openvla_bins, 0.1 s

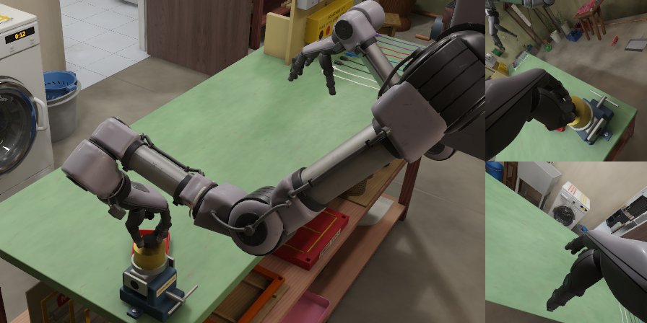R 176 -198 1600, -6 83 55, -78 -38 50, 96, tips 15 -12 123, 26 105 124, 5 106 125, -16 106 122, -40 102 103. L -183 151 1242, -7 83 55, -81 28 -52, 20, tips 14 -30 124, 22 -64 125, 5 -64 125, -12 -43 56, -28 -40 51. Base. Camera 987, 6 -83 -55

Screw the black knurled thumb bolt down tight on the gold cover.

128 128 128 128 128 128 255 128 128 128 128 128 128 128 128 128 128 128 128 128 128 128 128 128 128 128 127 128 17 126 140 133 128 122 130 128 122 130 128 128 128 128 128 128 128 128 128
